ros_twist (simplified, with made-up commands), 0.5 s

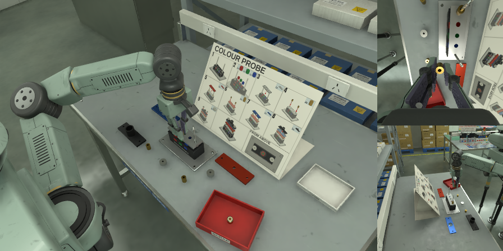R 609 101 170, 0 0 -100, 100 -2 0, 13. Base. Camera 267 -413 820, 41 56 -72, 73 -67 -11

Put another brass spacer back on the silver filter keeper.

twist: {linear: {x: 0.081, y: -0.004, z: 0.006}, angular: {x: 0.00, y: 0.00, z: 0.00}}
gripper: {position: 0.010}
cmd_vel: {linear: {x: 0.000, y: 0.000}, angular: {z: 0.000}}
